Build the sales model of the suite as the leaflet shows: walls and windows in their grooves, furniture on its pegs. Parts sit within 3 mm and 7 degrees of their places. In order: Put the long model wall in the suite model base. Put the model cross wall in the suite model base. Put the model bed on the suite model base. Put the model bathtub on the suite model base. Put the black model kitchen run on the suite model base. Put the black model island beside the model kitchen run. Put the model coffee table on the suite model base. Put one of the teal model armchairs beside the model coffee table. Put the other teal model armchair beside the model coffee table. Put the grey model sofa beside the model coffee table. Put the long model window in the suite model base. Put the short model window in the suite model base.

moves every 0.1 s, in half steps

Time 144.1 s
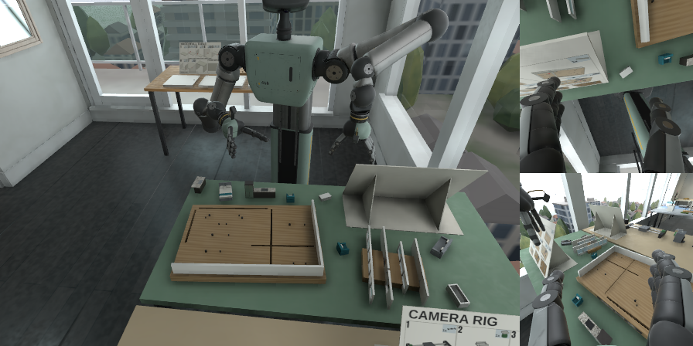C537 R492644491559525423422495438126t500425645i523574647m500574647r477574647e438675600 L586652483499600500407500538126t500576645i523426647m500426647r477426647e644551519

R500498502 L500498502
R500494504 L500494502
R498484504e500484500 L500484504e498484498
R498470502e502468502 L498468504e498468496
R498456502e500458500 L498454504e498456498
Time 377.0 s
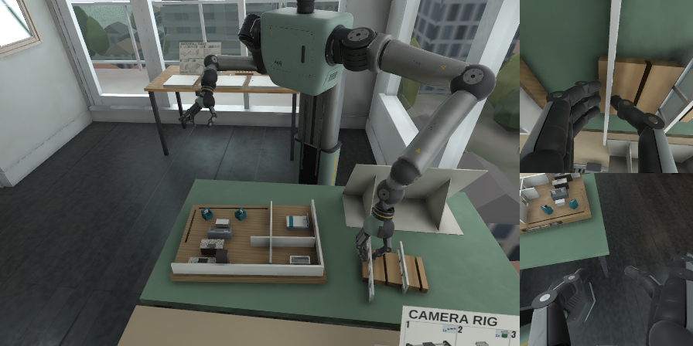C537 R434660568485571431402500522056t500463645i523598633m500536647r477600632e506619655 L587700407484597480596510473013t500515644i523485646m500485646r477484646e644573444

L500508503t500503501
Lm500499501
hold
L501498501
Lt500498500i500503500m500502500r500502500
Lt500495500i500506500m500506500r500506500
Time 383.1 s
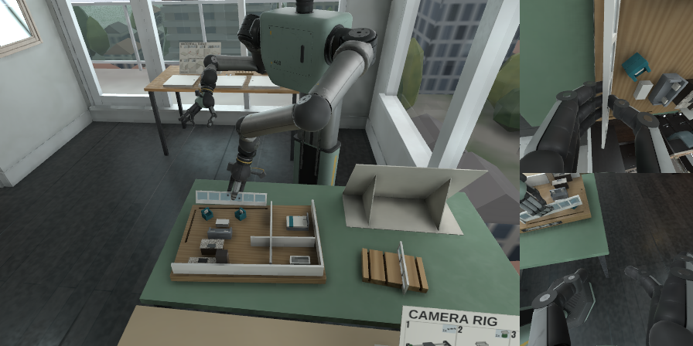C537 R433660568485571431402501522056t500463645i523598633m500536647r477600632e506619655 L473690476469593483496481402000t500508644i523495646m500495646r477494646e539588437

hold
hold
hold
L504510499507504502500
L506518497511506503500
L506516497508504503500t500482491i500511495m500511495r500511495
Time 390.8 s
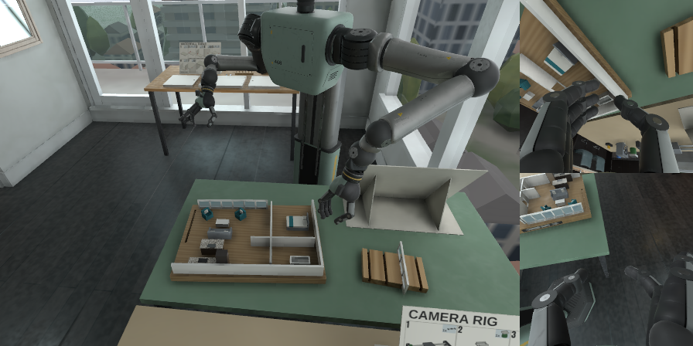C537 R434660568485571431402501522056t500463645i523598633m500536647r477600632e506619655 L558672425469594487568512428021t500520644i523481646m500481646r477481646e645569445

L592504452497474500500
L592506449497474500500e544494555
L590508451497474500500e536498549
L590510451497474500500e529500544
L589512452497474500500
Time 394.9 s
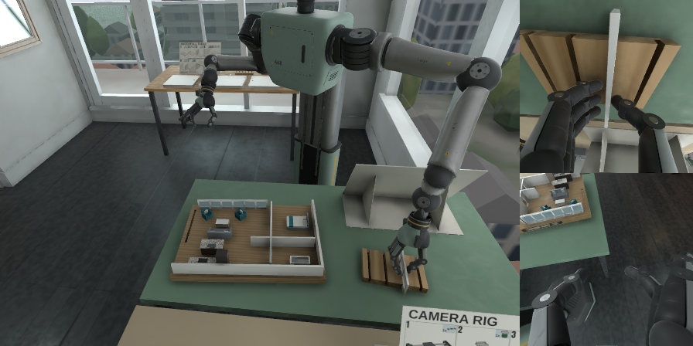C537 R434660568485571431402500522056t500463645i523598633m500536647r477600632e506619655 L610700395482594470596509472012t500515644i523486646m500486646r477486647e651570450

Lt500496500i500505500m500505500r500505500
Lt500496500i500505500m500505500r500505500
Lt500496500i500505500m500505500r500505500
Lt500496500i500505500m500505500r500505500
Lt500501500i500502500m500502500r500502500
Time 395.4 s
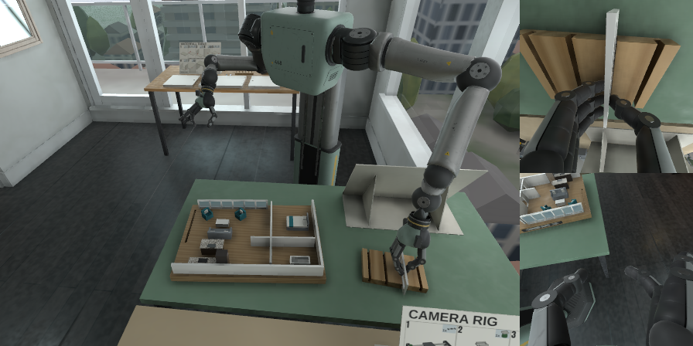C537 R434660568485571431402500522056t500463645i523598633m500536647r477600632e506619655 L610700395482594470596509472000t500511645i523493647m500493647r477492647e651570450

Lt500491496i500504498m500504498r500506497
Lt500480489i500509495m500509495r500511494
Lt500472483i500513493m500513493r500515492
Lt500474484i500513493r500513493
Li500514493m500513493r500514493
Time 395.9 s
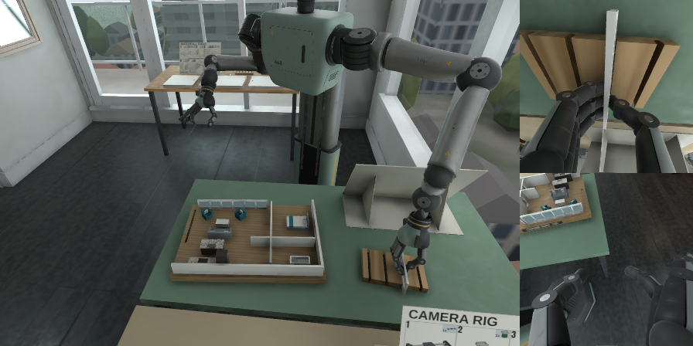C537 R434660568485571431402500522056t500463645i523598633m500536647r477600632e506619655 L610700395482594470596509472000t500508643i523495646m500495646r477495646e651570450

hold
hold
hold
L499480501e510490508
L499460501499500501500e520482519
L491440505497500503500
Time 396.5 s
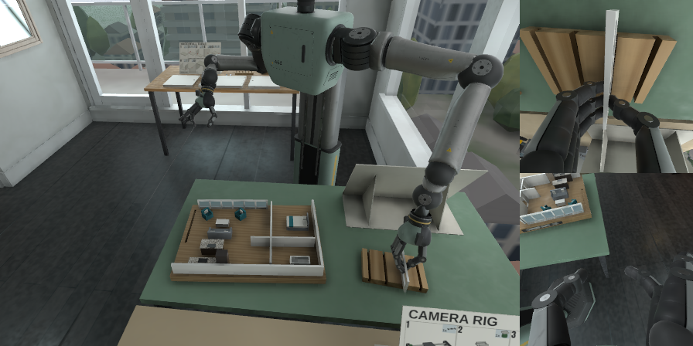C537 R434660568485571431402500522056t500463645i523598633m500536647r477600632e506618655 L610696394482593469596510472000t500508643i523495646m500495645r477495646e652568452

L478426509494498503500
L454426515488496505500
L429436523483496508500
L412448528480496510500
L408458529480496510500
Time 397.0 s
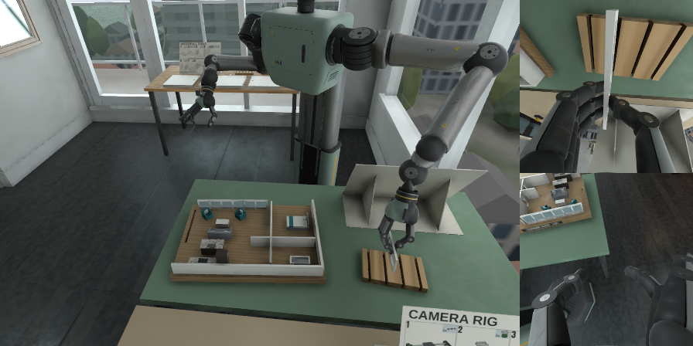C537 R434660568485571431402500522056t500463645i523598633m500536647r477600632e506619655 L595678399477588457596512474000t500508643i523495646m500495645r477495646e659564461

L406468531480494510500
L399474532480494510500
L399478532481494509500
L401480530481496509500
L399482532484496509500
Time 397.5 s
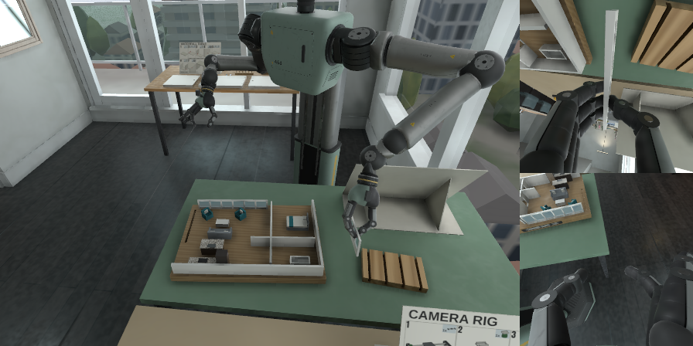C537 R434660568485571431402500522056t500463645i523598633m500536647r477600632e506619655 L568671407473576441596516476000t500508643i523495646m500495645r477495646e652568452

L399484532487496509500
L401488530488494508500
L401490530490494507500e410544433
L396490531490496507500e396546435
L397490529491496505500e392546443
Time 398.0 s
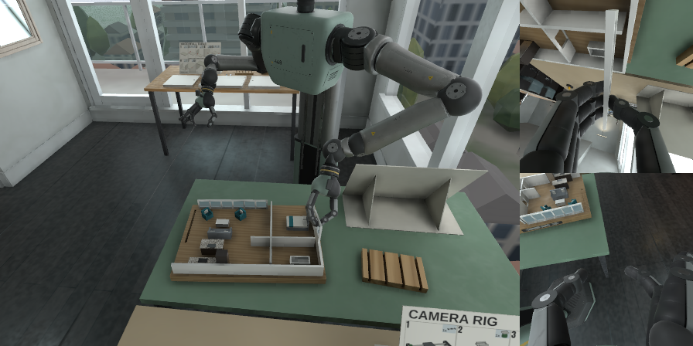C537 R434660568485571431402500522056t500463645i523598633m500536647r477600632e506618655 L544667415471568433596521479000t500508643i523495646m500495645r477495646e630580434

L398494530494496505500e397548458
L396494531495498507500e408556478
L399496534498498507500e424572496
L402498532500496506500e432580508
L399498532501498504500e430584518
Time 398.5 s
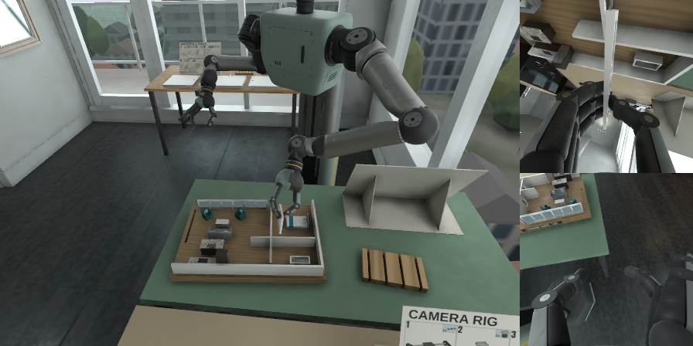C537 R434660568485571431402501522056t500463645i523598633m500536647r477600632e506619655 L513666424470564430595526482000t500508643i523495646m500495645r477495646e606597429

L399498532504500504500e428580525
L399502532506500503500e428578530
L399502532507500505500
L399504532508500506500
L401506530510500505500
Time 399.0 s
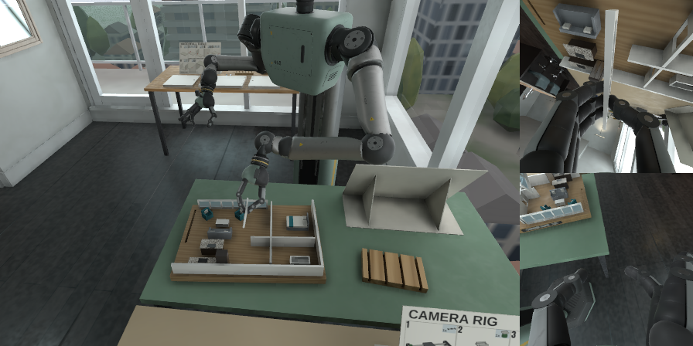C537 R434660568485571431402501522056t500463645i523598633m500536647r477600632e506619655 L488667432468567433594529485000t500508643i523495646m500495645r477495646e587619439

L402508532511502503500
L402510532514504504500
L404512530515504505500
L402516532517504504500
L405518529517504504500
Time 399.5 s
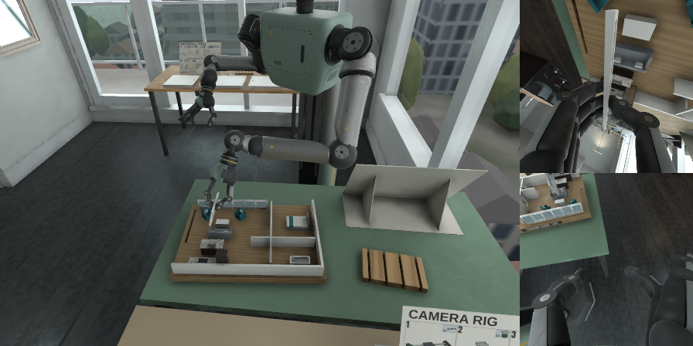C537 R434660568485571431402501522056t500463645i523598633m500536647r477600632e506619655 L457671441465575444593534488000t500508643i523495646m500495645r477495646e566634458

L405524529518506505500
L415534525518506502500
L428540522517506504500
L452544516511504503500
L475542509507502502500
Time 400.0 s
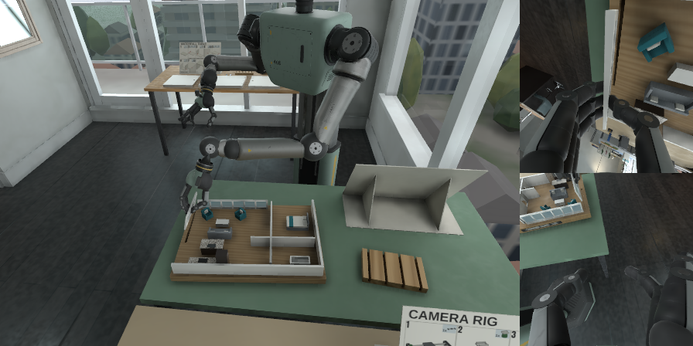C537 R433660569485571431402501522056t500463645i523598633m500536647r477600632e506619655 L435681448462582458592537490000t500508643i523495646m500495645r477495646e549637475

L493534501
L500526500
L504518499
L503512500
L503508500
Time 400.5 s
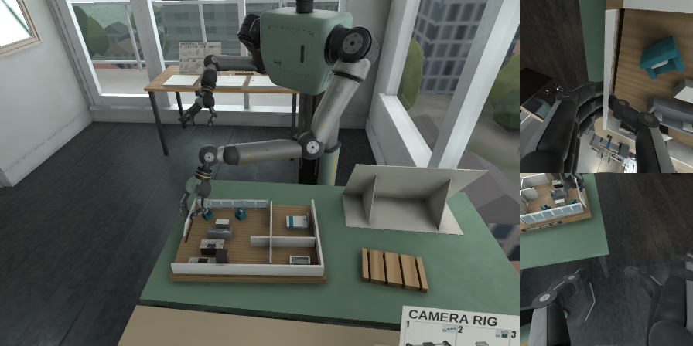C537 R434660568485571431402501522056t500463645i523598633m500536647r477600632e506619655 L434689448462583459592538490000t500508643i523495646m500495645r477495646e547638477

L503504500
L503502500
hold
hold
L503498500
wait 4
L506498497
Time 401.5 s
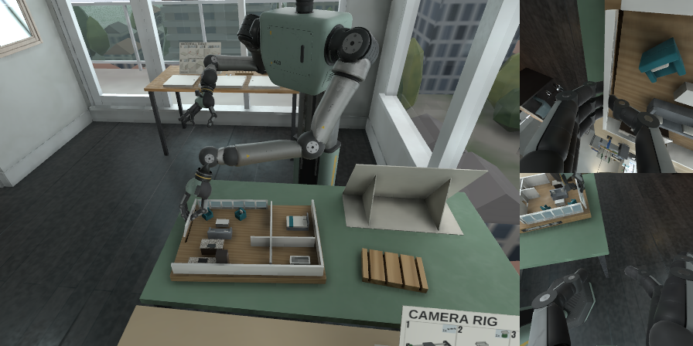C537 R433660568485571431402501522056t500463645i523598633m500536647r477600632e506619655 L434690448462583459592538490000t500508643i523495646m500495645r477495646e547638478

hold
hold
hold
L503502494503504506500
L502504487507506510500t500476486i500515493m500513494r500515493
